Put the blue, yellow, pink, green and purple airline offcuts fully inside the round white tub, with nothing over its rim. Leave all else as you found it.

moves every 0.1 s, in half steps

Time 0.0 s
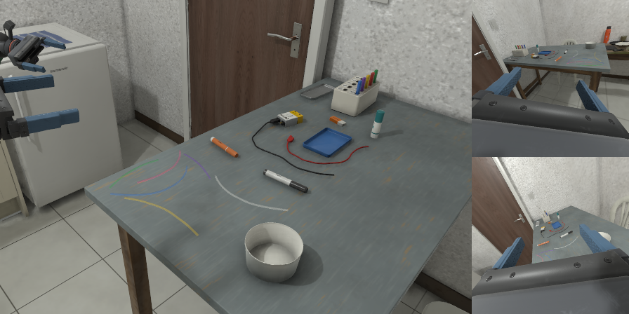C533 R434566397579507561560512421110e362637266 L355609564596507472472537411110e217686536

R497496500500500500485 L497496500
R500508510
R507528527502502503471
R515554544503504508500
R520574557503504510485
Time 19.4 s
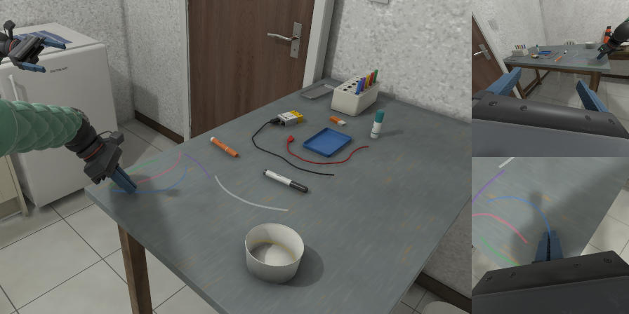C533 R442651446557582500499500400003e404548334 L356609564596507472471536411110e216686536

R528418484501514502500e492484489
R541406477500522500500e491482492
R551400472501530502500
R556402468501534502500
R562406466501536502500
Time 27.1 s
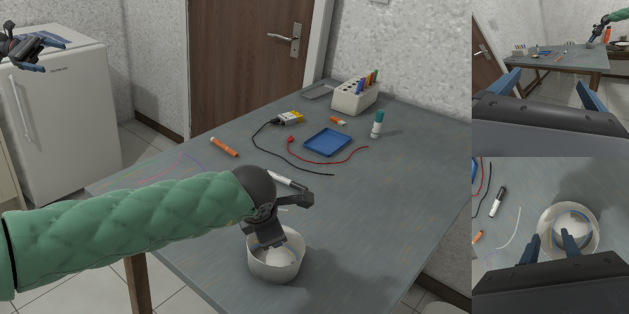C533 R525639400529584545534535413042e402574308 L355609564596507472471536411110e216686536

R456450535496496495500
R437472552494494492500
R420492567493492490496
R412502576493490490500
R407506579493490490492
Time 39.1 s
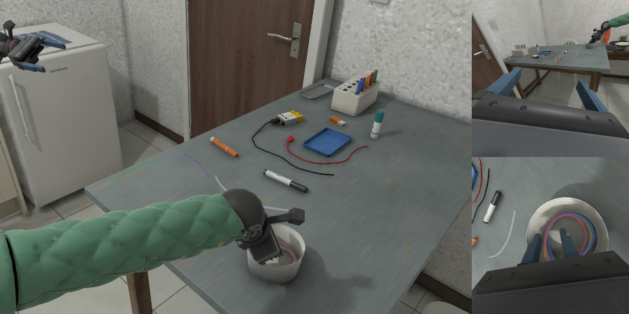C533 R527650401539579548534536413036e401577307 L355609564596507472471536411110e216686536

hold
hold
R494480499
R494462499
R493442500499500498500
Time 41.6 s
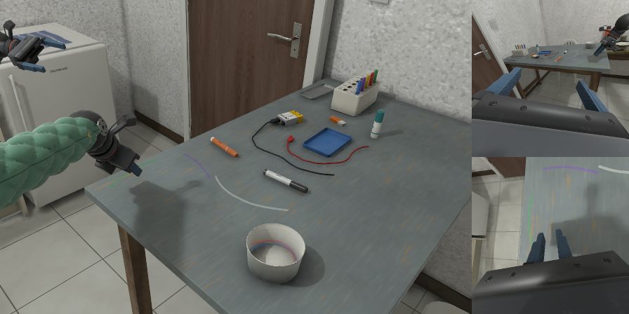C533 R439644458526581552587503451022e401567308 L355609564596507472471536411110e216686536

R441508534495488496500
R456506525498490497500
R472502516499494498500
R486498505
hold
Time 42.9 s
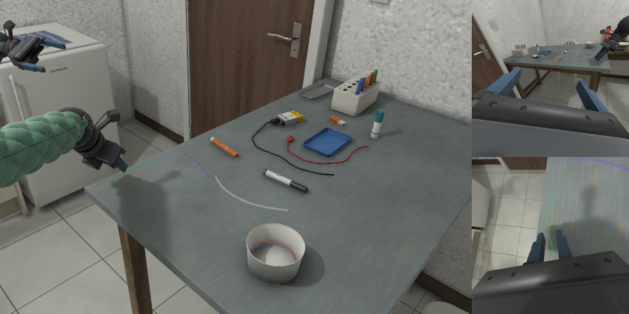C533 R430647464524582552591500458022e402562315 L355609564596507472471536411110e216686536

R496512505500498500500
R496526511e513500535
R498534514500498500500e515502541
R498530514
R498522507
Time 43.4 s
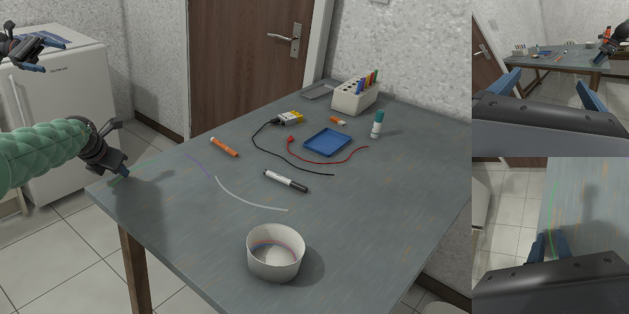C533 R430654467523582552591500459022e404562320 L356609564596507472471536411110e216686536

R497512502e507484530
R497502500e504476529
R497498500499498498478e503474528
R497498500e503484525
R498496501500500500500e504492522
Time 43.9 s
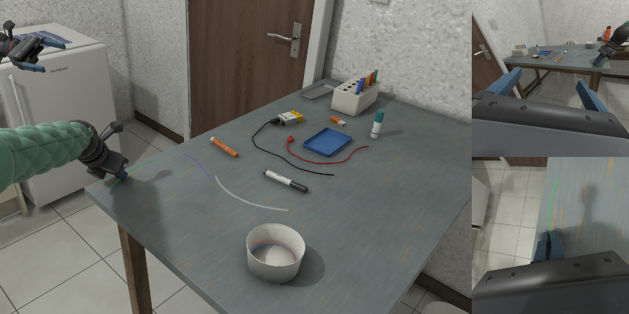C533 R429656467523582552592499460003e404558323 L355609564596507472472536411110e216686536

Re504496519
hold
hold
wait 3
R508482494500502500500
R521466484500506500500
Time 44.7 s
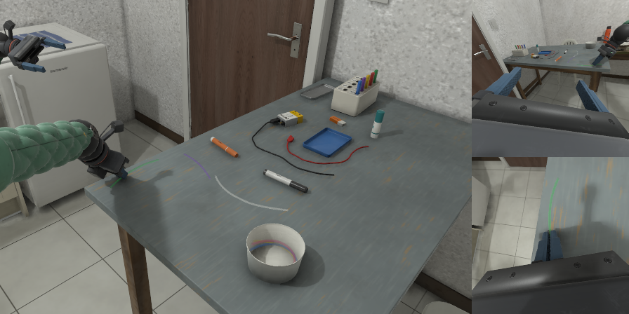C533 R430655467523582552591500459003e404558323 L356609564596507472471536411110e216686536

R537450475500516500500
R551440467500530500500
R561440462500544500500e496494491
R569446456500554503500
R573452454500560503500
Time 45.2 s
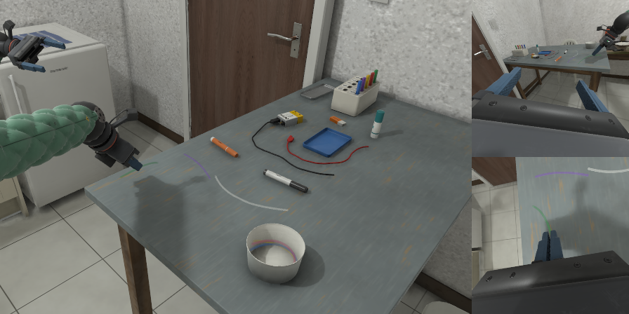C533 R445642458537582543575502434003e401558315 L355609564596507472472537411110e216686536

R573454454500562503500
R574456452498562501500
R573458451498562501500e504474532
R575460450498562501500e506476538
R575464450498562501500
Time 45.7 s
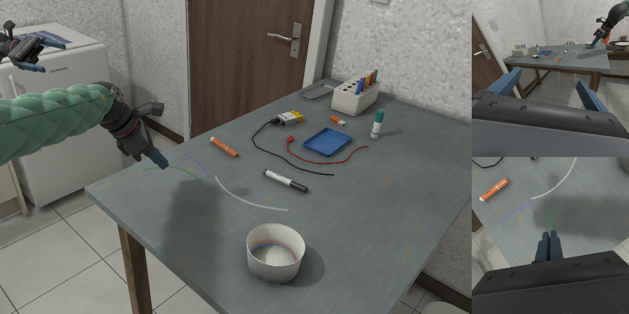C533 R465632445552584518528503404003e401552318 L355609564596507472471536411110e216686536

R575464450500564500500
R573466451500562503500
R575466450500562503500
R573466448498562501500e513478568
R572470449498562501500
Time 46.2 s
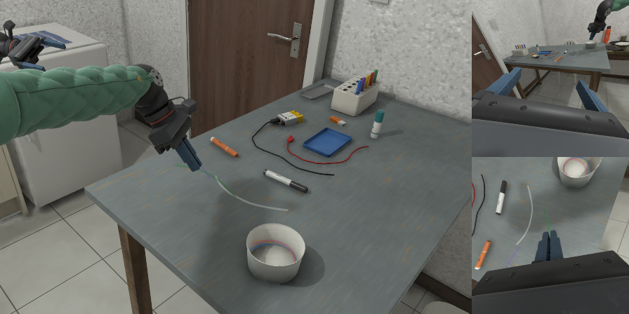C533 R486624432551585487471503404003e402545328 L355609564596507472472536411110e216686536

R572472449500562503500
R572470449500562503500
R570472450498560501500
R570472450498560501500
R567474453500558500500
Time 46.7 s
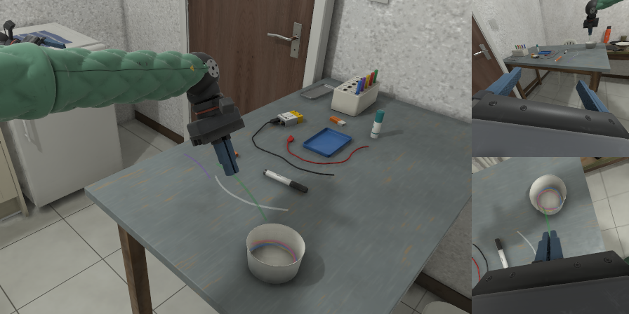C533 R506617418534586462424501435003e404542345 L355609564596507472472536411110e216686536

R562476456500554500500
R553480463498546501500
R537484475500532500500
R521488484500520500500
R506492491
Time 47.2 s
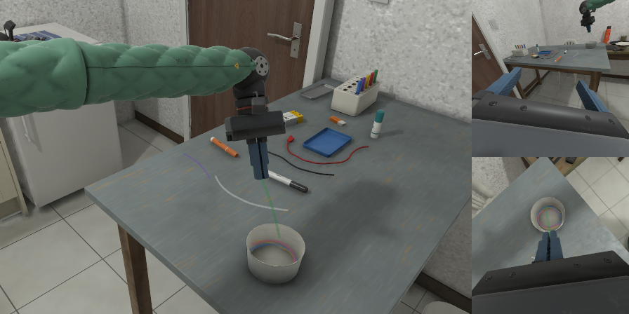C533 R519614410517587453406500467003e407546360 L356609564596507472471536411110e216686536

hold
hold
hold
hold
R491516492503502500500
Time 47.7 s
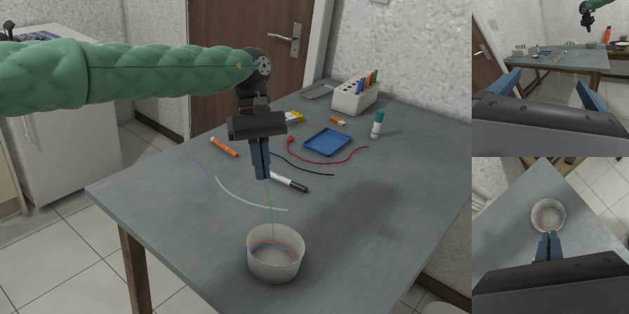C533 R519614410516587453405500467003e407547361 L355609564596507472472536411110e216686536

R485536484506502501500
R485556474510500503500
R489564468511498504500
R504562465511492504500
R517552465511484504500
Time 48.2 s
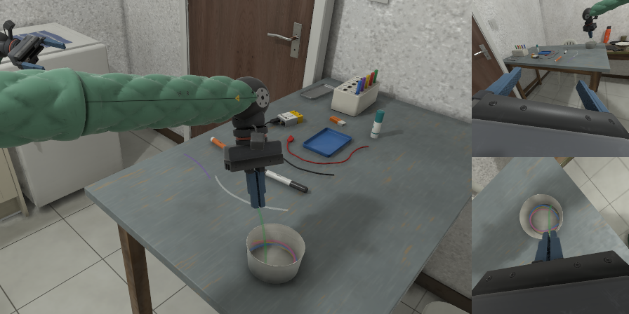C533 R517627404514590459406500467003e409552351 L355609564596507472472537411110e216686536

R526538468510472500500
R531524475508462494500
R528514481506456488500
R522510489506456485500
R514508495508456484500
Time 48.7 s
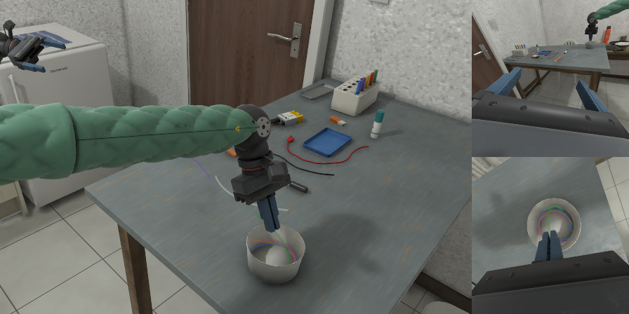C533 R526637398531591474423508437003e408557338 L355609564596507472471537411110e216686536

R512508499508456484500
R508510501509456486500
R507512502509454486500
R502514503510452487500
R501512504509452488500
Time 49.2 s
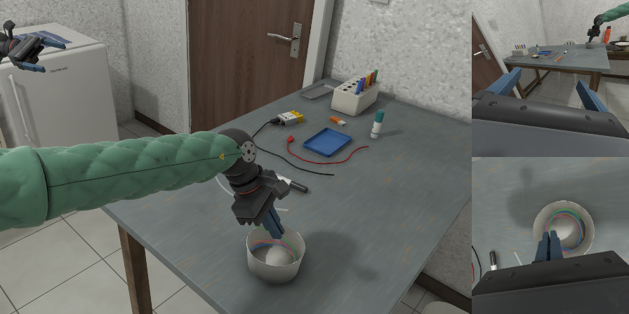C533 R529641398548588498457522412003e405564321 L355609564596507472471536411110e216686536

R499514506510452490500
R498514507511454492500
R495518506510452493500e498526484
R495516506510452493500e498520491
R494514505510454493500e502514499
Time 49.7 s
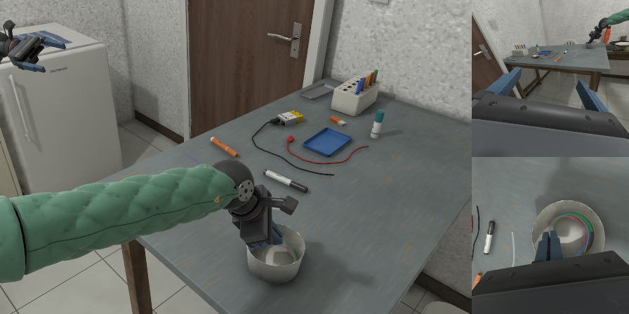C533 R529646400550583524496530405003e402572310 L355609564596507472471536411110e216686536

R492514503508460494500e504522502
R492506503506470495500e505518506
R493504500506480498500
hold
hold
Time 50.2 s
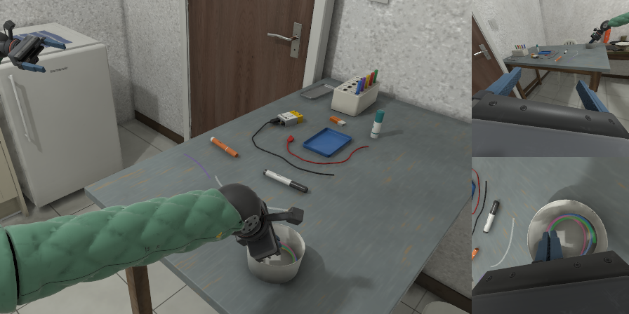C533 R528650401543579543524536410003e402576307 L356609564596507472471536411110e216686536

hold
hold
R496496501500500500537
R497498500
hold
R494496499
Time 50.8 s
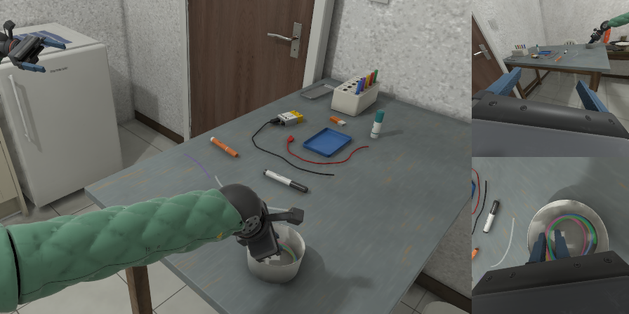C533 R529650401543579543524536410028e402576307 L356609564596507472471536411110e216686536

hold
hold
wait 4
R493492498
hold
hold
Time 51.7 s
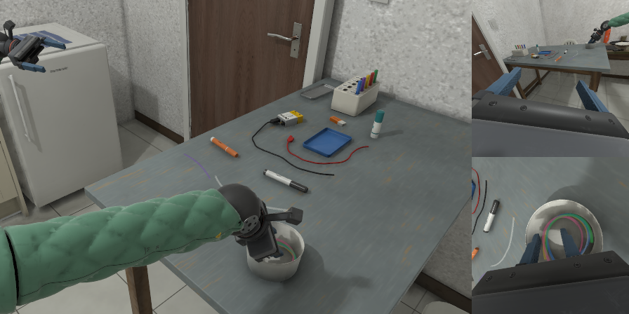C533 R528650401543579543524536410040e401576307 L355609564596507472471536411110e216686536

hold
R497480500
R497464500
R494444502
R490432507497502500500
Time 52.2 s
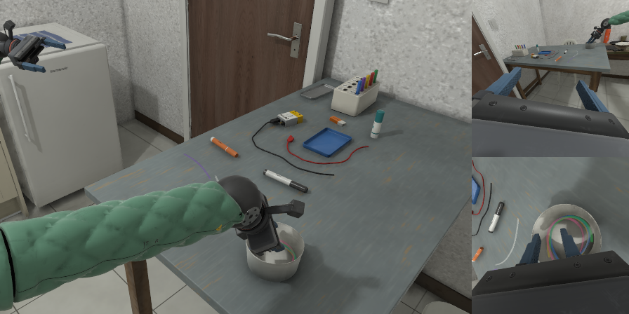C533 R528645401543579543524536410040e401575306 L356609564596507472471536411110e216686536

R481432522496508501500
R473442540496514501500
R460458564492520503500
R450472580491526504497
R445480591491530504500
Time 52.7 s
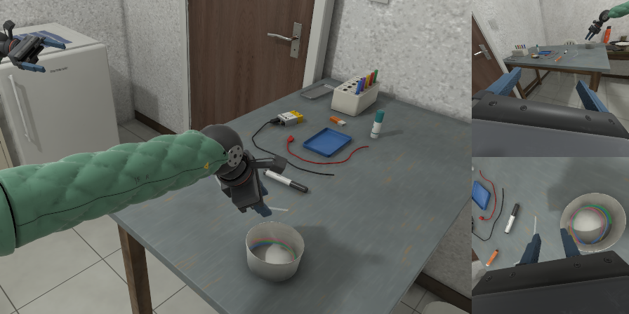C533 R522632412547582534512532406040e402564312 L355609564596507472472536411110e216686536

R442480593488532504497
R442480593488532504500
R442480593489532506497
R442480593489534506500e513444628
R440478594488534504497
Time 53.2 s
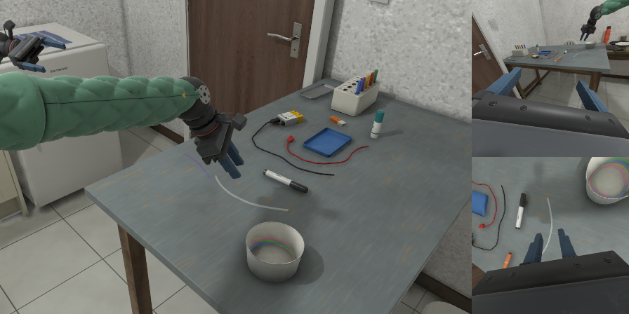C533 R506627440550586508479521405031e404545337 L356609564596507472471536411110e216686536

R440478594488532504500
R440476594490532503497
R440474594491532504500
R442474593489532506497
R444474589488530504500
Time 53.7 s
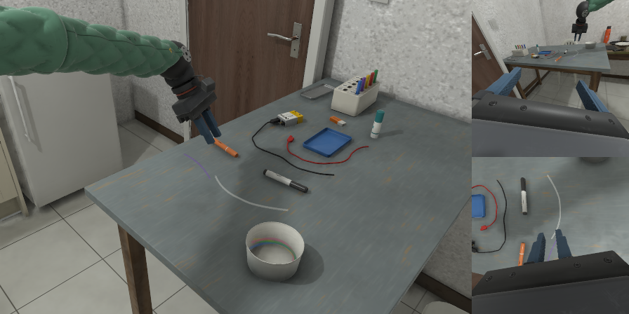C533 R491622465546588485451511414022e402533369 L355609564596507472472536411110e216686536

R446474588490530503500e492514633
R450474580491528504500e497532617
R454476572491526504500e493534612
R459476565492522503500e497540600
R465480553494518502500e508560574
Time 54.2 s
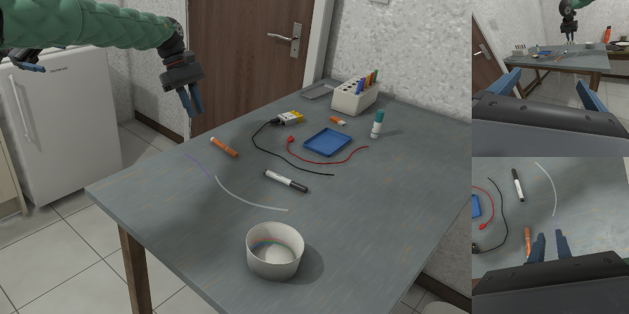C533 R478616486537587467431502428022e399536395 L355609564596507472472536411110e216686536

R476484535496514501500e512562553
R486490518497508500500e510550540
R492492506
hold
R496494501500500500500
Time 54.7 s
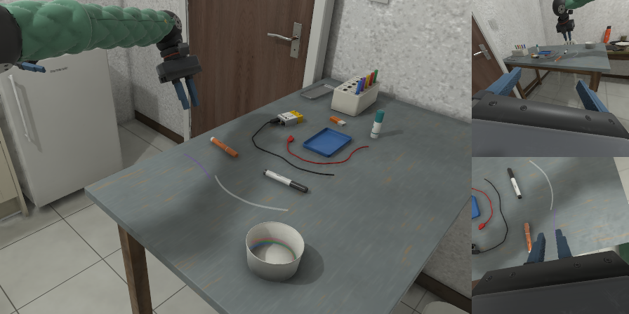C533 R475615492534586463426500433022e401543399 L356609564596507472471536411110e216686536

hold
R497498500
R499504498e501526524 L497506500e507506500
R498516497e501538524 L497518500e507520500
R496530498e499552526 L497532500e507534500
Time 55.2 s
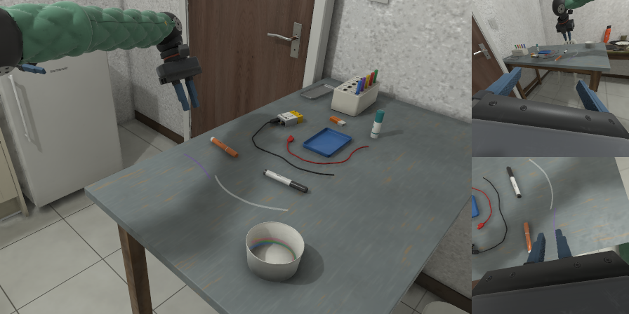C533 R475617492534586463426500433022e401545399 L355611564596507472471537411110e216688536

R497542500e499562526 L497542500e506544498
R497550500e502566526 L497552500e504548495
R497548500e501564524 L497550500e504548495
R496542498e501562524 L497544500e506546498
R496540498e498560524 L497540500e507544500
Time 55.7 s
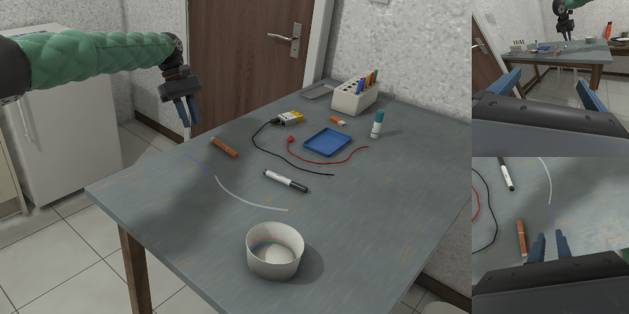C533 R475630492534586463426500433022e401557399 L356625564596507472471536411110e216700536

R496540498e499562526 L497542500e506544498
R497538500e499560526 L497538500e506542498
R497536500e501560524 L497538500e506542498
R497536500e499558523 L497536500e506540498
R497536500e499558523 L497538500e506540498
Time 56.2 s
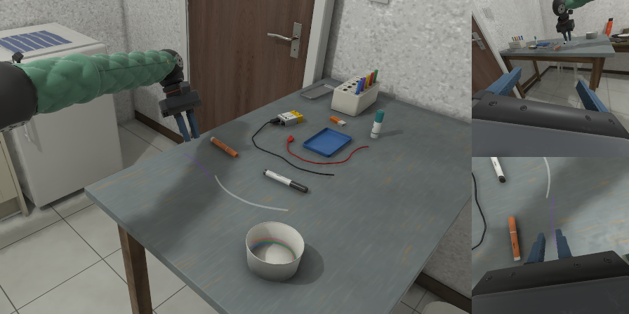C533 R475642492534586463426500433022e401569399 L356636564596507472472536411110e216712536

R497534500e498556524 L497534500e507540500
R497522500e497550522 L497522500e510534503
L497508500
hold
hold
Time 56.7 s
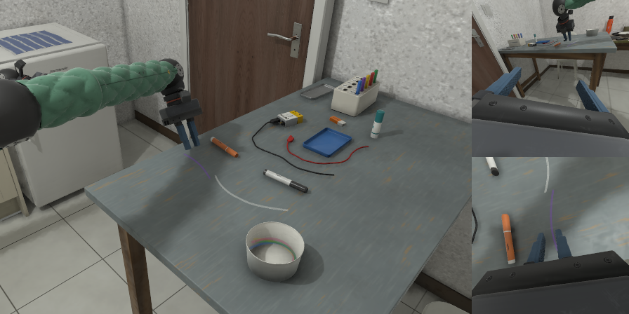C533 R475647492534586463426500433022e401575399 L356641564596507472472537411110e217718536

hold
L497500500
R499500498
R503510490500504500500
R507524482500506500500
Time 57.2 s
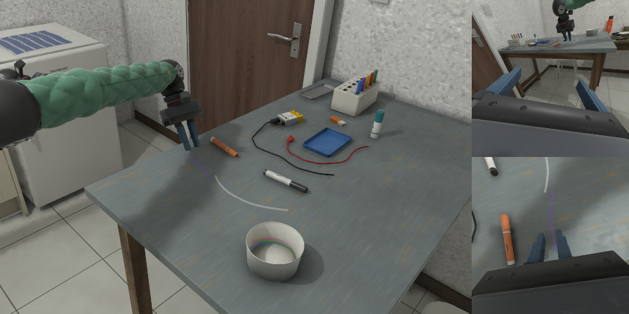C533 R475648492534586463426500433022e401576399 L355642564596507472471536411110e217718536

R512532479500508500500
R512532479500508500500
R506524485
R501512494
R497502500502500499500
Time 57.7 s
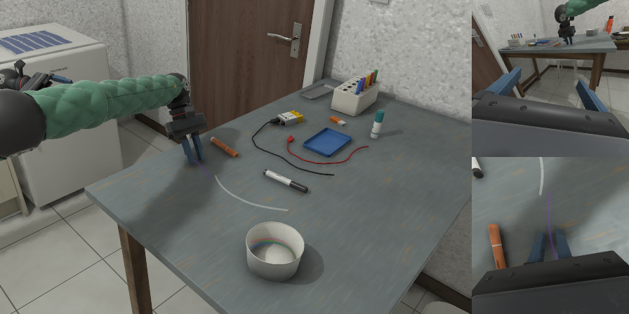C533 R478656487531587461422499437022e403580398 L355642564596507472472536411110e217718536

R497498500502500499478
hold
R499498498
hold
hold
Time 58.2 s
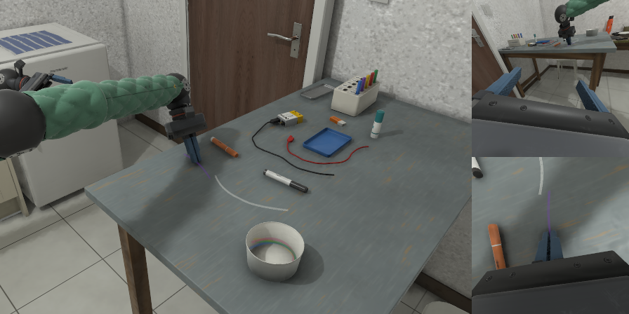C533 R478656487531587461422500437003e403580398 L355642564596507472472536411110e217718536

hold
hold
R505484484
R513468468
R523448443501502502500
R530440426501504502500
